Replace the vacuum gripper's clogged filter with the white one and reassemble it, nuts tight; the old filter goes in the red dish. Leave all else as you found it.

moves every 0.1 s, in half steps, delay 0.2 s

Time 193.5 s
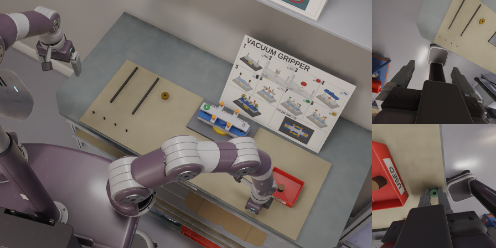C562 R573904382500600500451500413023e545783376 L415818464500600500597500475094e393721411

hold
R498466499
R498432499
R497410500
R498400506
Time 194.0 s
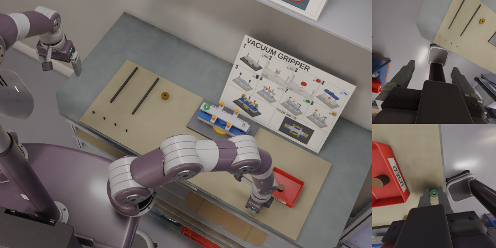C562 R573897382501600500451500413023e544776376 L416818464500600500597500475094e393721411

R496402525
R491412547
R488438573
R488464592
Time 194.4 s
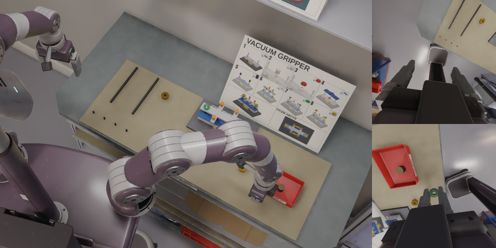C562 R572874390501600500451500413023e538759379 L415818464500600500597500475094e393721411

R488482602
R488494605
R485498606
R485498606
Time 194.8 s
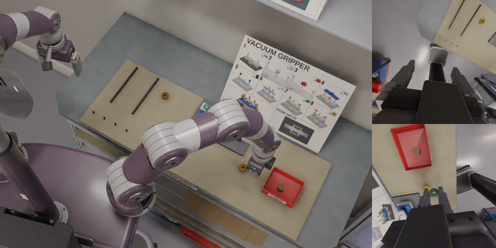C562 R570871410500600499451499413023e534758391 L416818464500600500597500475094e393721411

R485498606
R483498604
R483500604
R486502601
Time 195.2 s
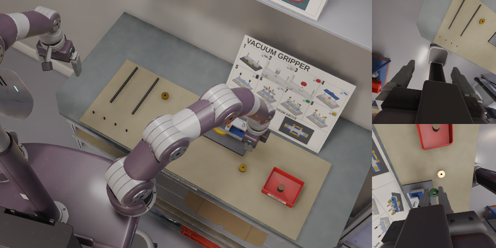C562 R567872433500600499451499413023e530763404 L415818464500600500597500475094e393720411

R489510581
R491516557
R493510528
R495502506
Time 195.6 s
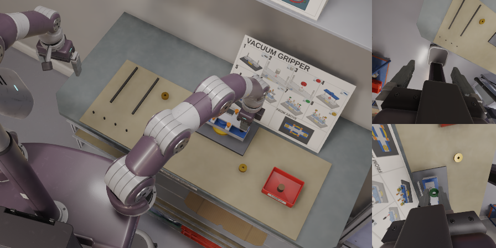C562 R565874452499600499451499413023e528772414 L415818464500600500597500475094e393720411

R497504500501500498500
R498510499
R498508499
hold
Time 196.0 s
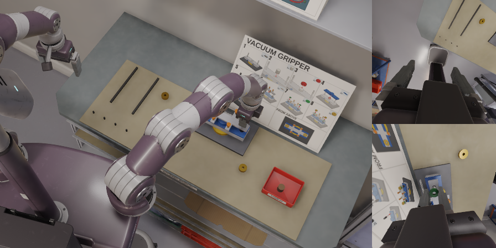C562 R565876452500600500451500413023e528774415 L415818464500600500597500475094e393720411

hold
hold
hold
R496498499
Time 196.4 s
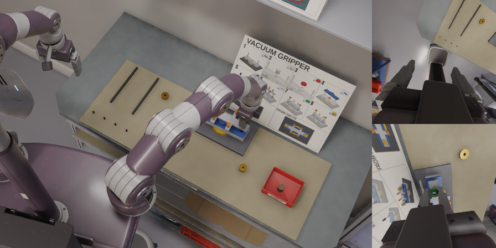C562 R565877452500600500451500413023e528774415 L415818464500600500597500475094e393720411

hold
R496502499
R497504498
R498506499
